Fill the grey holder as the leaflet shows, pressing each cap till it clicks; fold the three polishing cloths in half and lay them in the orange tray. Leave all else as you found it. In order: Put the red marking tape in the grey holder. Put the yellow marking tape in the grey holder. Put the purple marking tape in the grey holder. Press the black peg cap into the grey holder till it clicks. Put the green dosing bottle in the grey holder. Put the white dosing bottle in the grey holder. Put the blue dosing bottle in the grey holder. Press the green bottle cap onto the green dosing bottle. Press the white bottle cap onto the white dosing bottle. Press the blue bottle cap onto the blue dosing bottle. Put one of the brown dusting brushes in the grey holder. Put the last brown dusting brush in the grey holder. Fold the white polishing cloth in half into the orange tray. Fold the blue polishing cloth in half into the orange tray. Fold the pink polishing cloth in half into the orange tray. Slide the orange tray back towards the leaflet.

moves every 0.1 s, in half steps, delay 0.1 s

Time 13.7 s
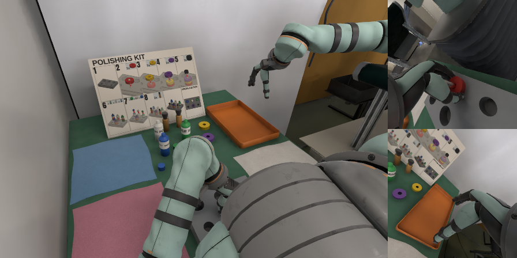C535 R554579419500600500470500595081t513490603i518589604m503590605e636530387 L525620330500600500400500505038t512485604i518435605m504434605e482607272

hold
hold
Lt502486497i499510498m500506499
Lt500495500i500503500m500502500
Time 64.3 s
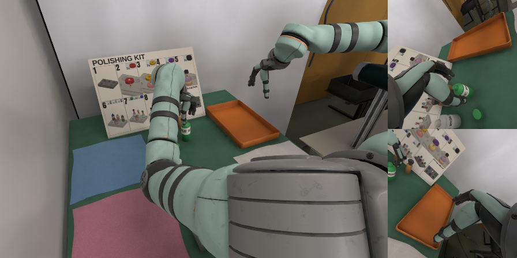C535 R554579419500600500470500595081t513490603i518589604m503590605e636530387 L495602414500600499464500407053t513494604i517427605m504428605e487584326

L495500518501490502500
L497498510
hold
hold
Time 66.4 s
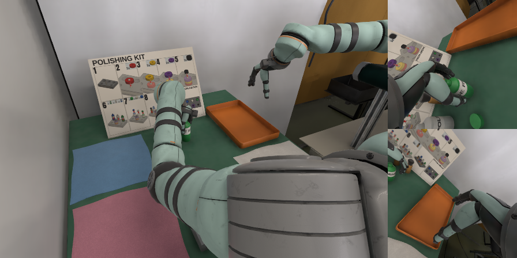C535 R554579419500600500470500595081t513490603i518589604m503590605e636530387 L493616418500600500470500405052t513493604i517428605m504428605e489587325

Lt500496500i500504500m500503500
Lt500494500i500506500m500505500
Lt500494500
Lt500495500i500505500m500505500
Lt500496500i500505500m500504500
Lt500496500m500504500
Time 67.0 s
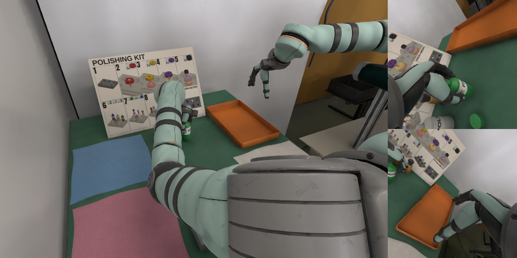C535 R554579419500600500470500595081t513490603i518589604m503590605e636530387 L493616418500600500470500405039t513486604i517435605m504435605e489587325

Lt500496500i500504500m500504500
Lt500496500i500504500m500504500
Lt500496500i500504500m500504500
Lt500496500i500504500m500504500
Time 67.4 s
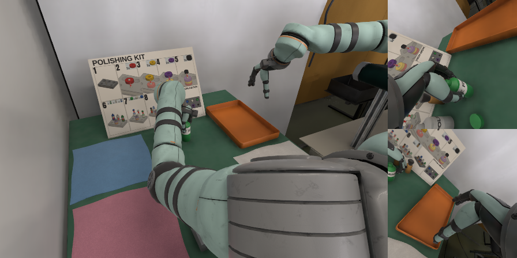C535 R554579419500600500470500595081t513490603i518589604m503590605e636530387 L493616418500600500470500405031t513483604i517439605m504439605e489587325

Lt500501500i500499500m500504500
Lt500496499i500501500m499500500
Lt500488498i500506499m500501500
Lt501482496i500510498m500503499
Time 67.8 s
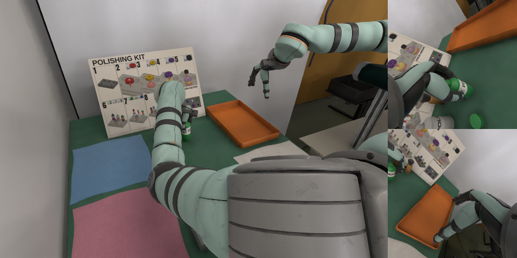C535 R554579419500600500470500595081t513490603i518589604m503590605e636530387 L493616418500600500470500405029t513482604i517440605m503440605e489587325

Lt501487497i500508498
Lt501487497i500509498m500506498
hold
hold
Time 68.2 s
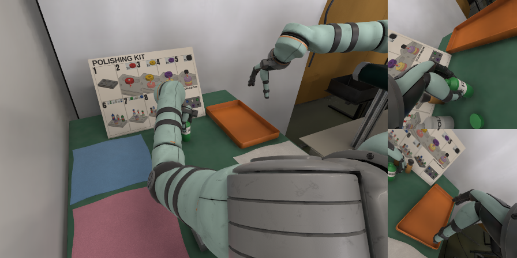C535 R554579419500600500470500595081t513490603i518589604m503590605e636530387 L493616418500600500470500405027t513481604i518441605m503440605e489587325

L502488496
L504480495
L504466492
L508452487e501496504
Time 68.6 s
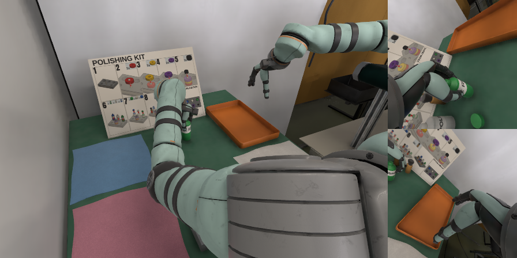C535 R554579419500600500470500595081t513490603i518589604m503590605e636530387 L494611417500600500470500405027t513481604i518441605m503440605e488587325

L518446473t501485496i499510497
L526448460500504500500t501483495i499511497m501507498
L530462452500518500500t501481495i499512497
L534480447498530501500
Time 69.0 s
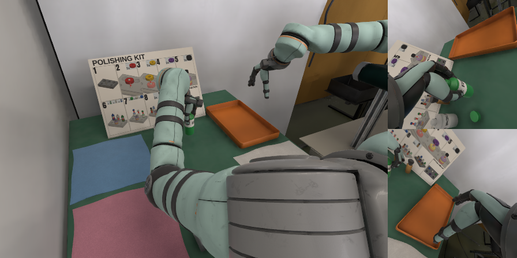C535 R554579419500600500470500595081t513490603i518589604m503590605e636530387 L499602410500600501465501406027t513481604i518441605m504440605e487589322

L540492435498534501500m500507498
L546494423499536498500
L550496418499536498500
L552496417497536500500e493522466
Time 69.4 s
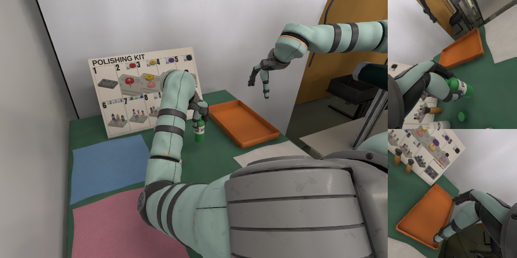C535 R554579419500600500470500595081t513490603i518589604m503590605e636530387 L508601395499600502442501419027t513480604i518441605m503440605e484594314

L552496417497536500500e494518467
L553496419497536500500e488512469
L551496420496534498500e487508470
L548498422496534498500e489508474
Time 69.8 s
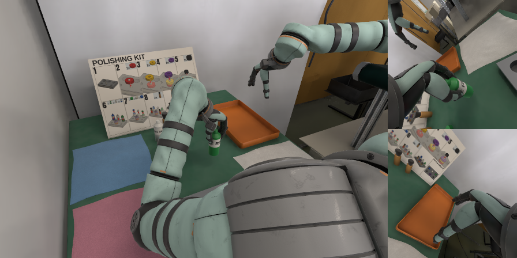C535 R554579419500600500470500595081t513490603i518589604m503590605e636530387 L521601375499600501421500439027t513480604i517441605m503440605e482597307

L544496427497532500500e489506478
L543496433497530500500
L536498443499528498500
L530498452499524498500
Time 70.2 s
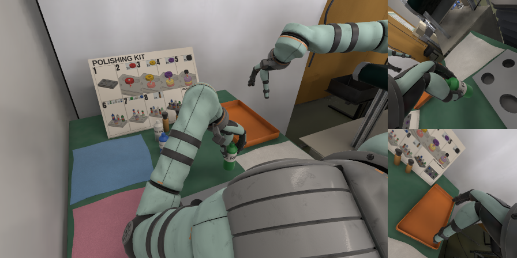C535 R554579419500600500470500595081t513490603i518589604m503590605e636530387 L528600363499600501411500455027t513480604i517441605m503440605e480599302

L524500461497520500500
L520502469497516500500e503506493
L518508473499510498500
L518514473499506498500
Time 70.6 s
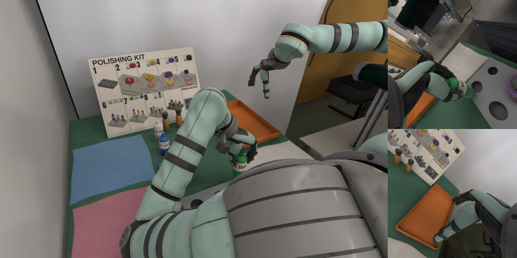C535 R554579419500600500470500595081t513490603i518589604m503590605e636530387 L533602356500600501406500466027t513480604i517441605m503440605e480600299

L514514478499506498500
L510512486500506500500
L506510491
L504506495
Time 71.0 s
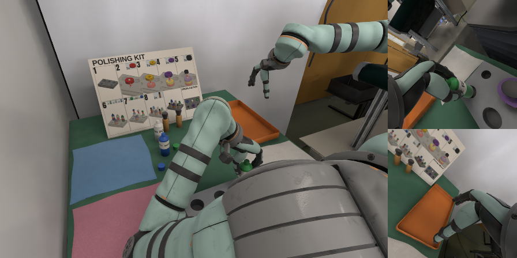C535 R554579419500600500470500595081t513490603i518589604m503590605e636530387 L535606352500600500405500469027t513480604i517441605m503440605e482602296

hold
hold
Lt503482495
hold
L500498497
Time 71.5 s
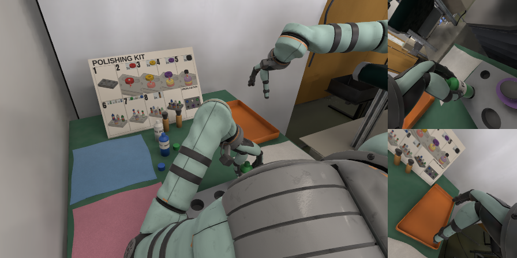C535 R554579419500600500470500595081t513490603i518589604m503590605e636530387 L535606352500600500405500469027t514481604i517441605m503441605e482602296

hold
hold
L502500499502502499500
L502502499
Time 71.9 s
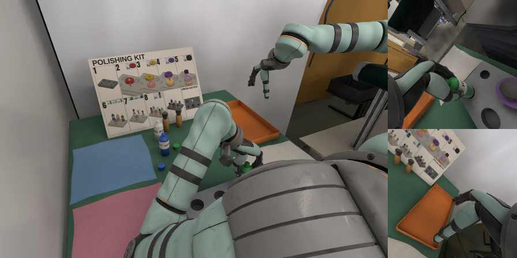C535 R554579419500600500470500595081t513490603i518589604m503590605e636530387 L535606352500600501405500470027t514481604i517441605m503441605e482603295

L500502497500500497500
L500504497t500482495
L502506499
L502508499
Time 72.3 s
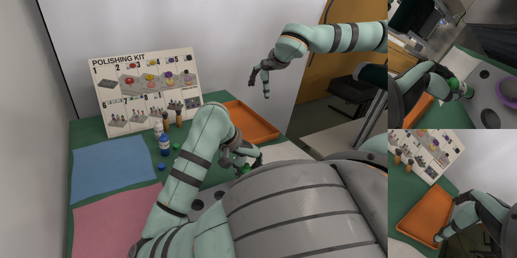C535 R554579419500600500470500595081t513490603i518589604m503590605e636530387 L535608352502600501405502470027t513481604i517441605m503441605e483604294

L500508497e513510494
L500510497
L502512499
L502510499
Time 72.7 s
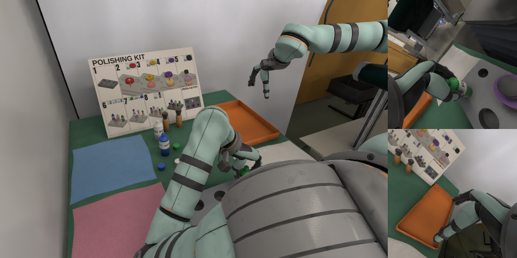C535 R554579419500600500470500595081t513490603i518589604m503590605e636530387 L535610352502600501405502470027t513481604i517441605m503441605e486606292

L502510499
L500508497
L500506497
L502504499
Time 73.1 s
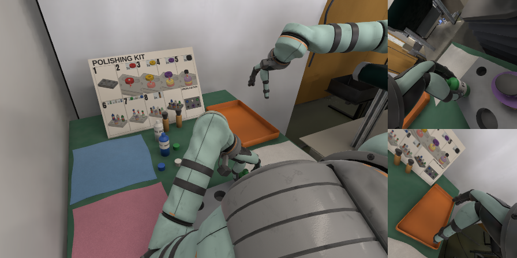C535 R554579419500600500470500595081t513490603i518589604m503590605e636530387 L535613352502600501405502470027t513481604i517441605m503441605e487607290

L502502499
hold
hold
hold
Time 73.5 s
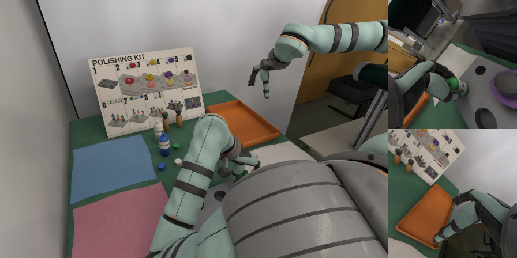C535 R554579419500600500470500595081t513490603i518589604m503590605e636530387 L535614352502600501405502470027t513481604i517441605m503441605e487607290

Lt500491498i500506499m500504499
L502498499t499500500i500501500m500501500
Lt500501500i500499500m500499500
Lt500501500i500498500m500498500
Lt500501500i500497500m500497500
Lt500502500i500497500m500497500
Lt500508500i500492500m500492500
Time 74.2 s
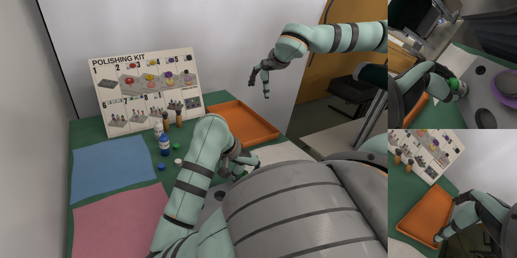C535 R554579419500600500470500595081t513490603i518589604m503590605e636530387 L535614352502600501405502470033t513483605i518438605m503438605e488608290

Lt500508500i500492500m500492500
hold
Li500497500
hold
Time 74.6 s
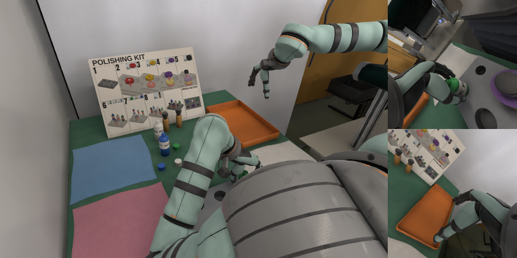C535 R554579419500600500470500595081t513490603i518589604m503590605e636530387 L535614352502600501405502470048t513491605i518430605m503430605e488608290

Lt500501500
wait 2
L500490497
L500478497
L502462499500500503500e483482524
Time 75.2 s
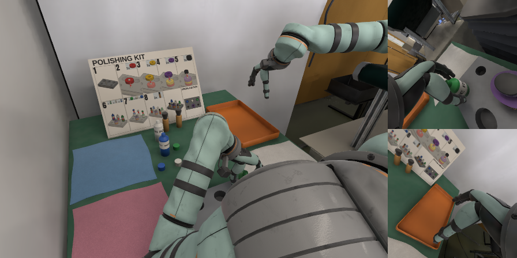C535 R554579419500600500470500595081t513490603i518589604m503590605e636530387 L535612352501600501405502470050t513492605i518430605m503430605e486606291

L500448500e474474536
L495434503e460458548
L490426510498498501500e456450553
L478444521498486501500
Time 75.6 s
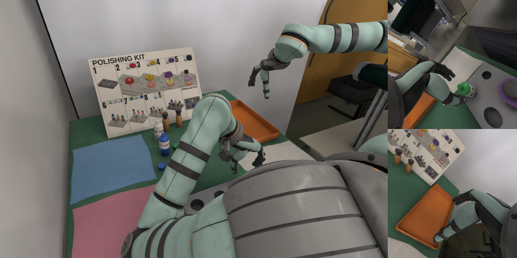C535 R554579419500600500470500595081t513490603i518589604m503590605e636530387 L534599353500600501405500469050t513492605i518430605m503430605e478598301

L467472530500472500500
L459486539500466500500
L453492545500464500500e498496501
L450494547500464500500e504500502
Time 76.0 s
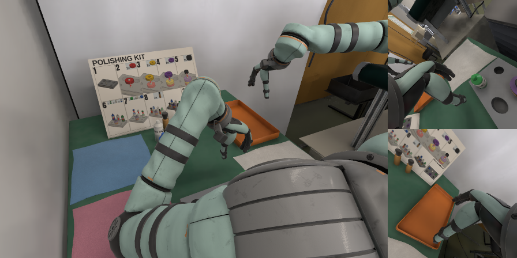C535 R554579419500600500470500595081t513490603i518589604m503590605e636530387 L523595363500600499417500445050t513492605i518430605m503430605e475594302

L450494547500464500500e503500505
L450494547501464502500
L450494547501464502500
L452494546503464500500
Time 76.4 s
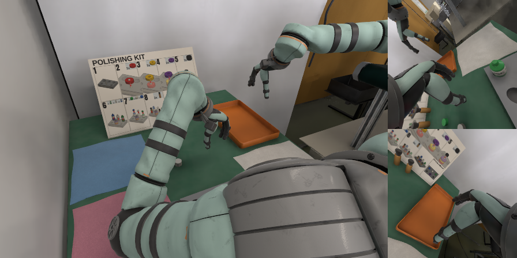C535 R554579419500600500470500595081t513490603i518589604m503590605e636530387 L512594374500600499435499424050t513492605i518430605m503430605e475593304

L452496546503464500500e509500513
L453496545501464502500e511500519
L453496545501464502500e509498520
L453498545501464502500e509496520
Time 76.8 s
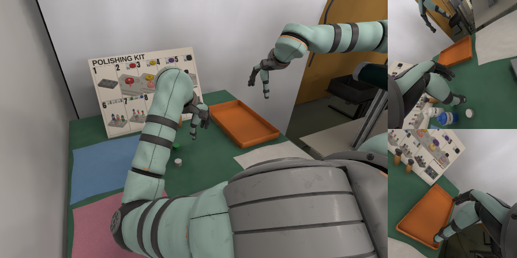C535 R554579419500600500470500595081t513490603i518589604m503590605e636530387 L501594385501600499458500409050t513492605i518430605m503430605e476592307

L455500547501464502500
L453500548502464503500
L452500546502464503500
L453502545501464502500
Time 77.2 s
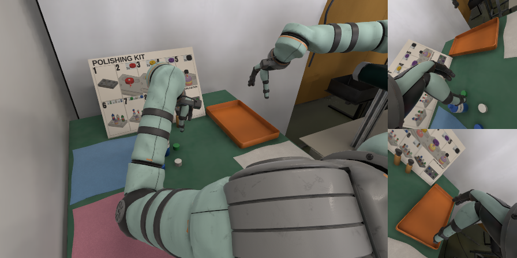C535 R554579419500600500470500595081t513490603i518589604m503590605e636530387 L490594396500600499484499401050t513492605i518430605m503430605e477590312

L456502545501464502500
L456504545501464502500
L458504544501464502500
L458502542502464503500
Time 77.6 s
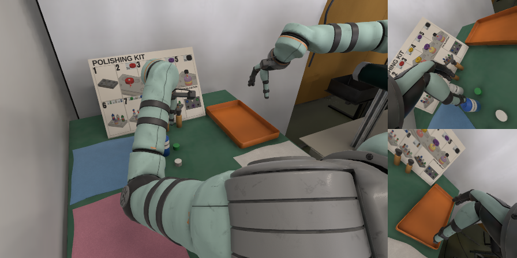C535 R554579419500600500470500595081t513490603i518589604m503590605e636530387 L481595405501600499508499400050t513492605i518430605m503430605e478586318

L462502539502466503500
L469502532501470502500
L476504524501476502500
L479510522501482502500
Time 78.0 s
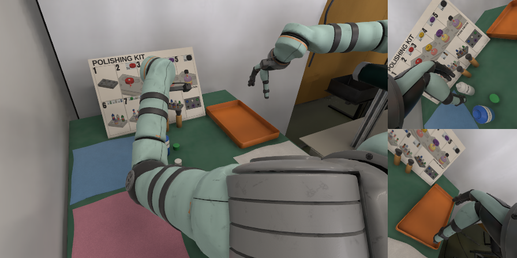C535 R554579419500600500470500595081t513490603i518589604m503590605e636530387 L472597413500600500532499405050t513492605i518430605m503430605e480582323

L481514521501488502500
L483518517501492502500
L488518514501494502500
L493514507
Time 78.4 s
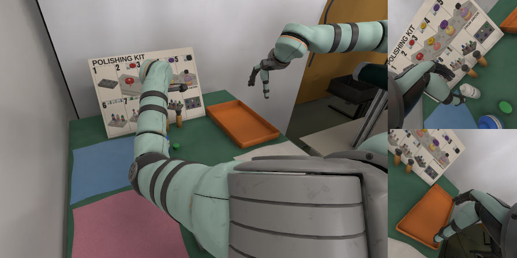C535 R554579419500600500470500595081t513490603i518589604m503590605e636530387 L468601417500600500538500407050t513492605i518430605m503430605e481581325

L497508502
hold
hold
hold
L502502499
